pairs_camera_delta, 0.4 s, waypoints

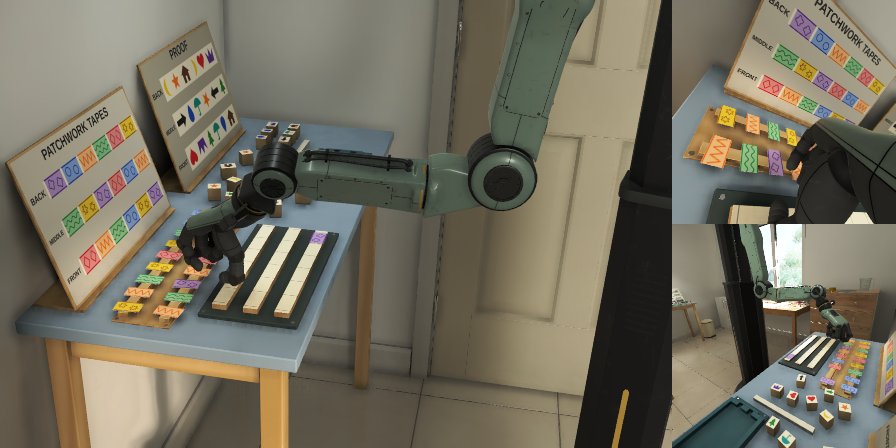R -214 91 1484, -5 89 45, -80 -31 52, 27, tips 22 25 128, 22 88 130, 8 53 89, -13 48 79. Base. Camera 1565, 3 -90 -43

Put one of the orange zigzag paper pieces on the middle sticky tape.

position x=-64 y=+43 z=-63 rotation rx=-0.1 ry=-19.0 rz=-10.4 thumb thumb_x=+0 thumb_y=+0 thumb_z=+0 index index_x=+0 index_y=+0 index_z=+0 middle middle_x=+0 middle_y=+0 middle_z=+0 ring ring_x=+0 ring_y=+0 ring_z=+0 | base forward=+0 left=+0 turn_left=+0.0
